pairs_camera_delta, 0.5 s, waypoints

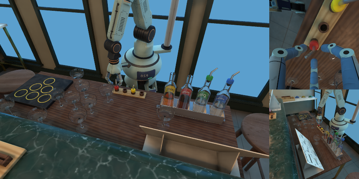R -120 -48 1046, 0 76 65, -31 61 -72, 38, tips 0 -27 146, 23 14 146, -23 13 146. Base. Camera 714, -1 -76 -64

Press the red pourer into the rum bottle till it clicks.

position x=+0 y=+29 z=+25 rotation rx=-0.1 ry=-0.1 rz=+0.0 grip=+3 thumb thumb_x=+0 thumb_y=-2 thumb_z=+1 index index_x=+1 index_y=+1 index_z=+1 middle middle_x=-2 middle_y=+1 middle_z=+1 | base forward=+0 left=+0 turn_left=+0.0
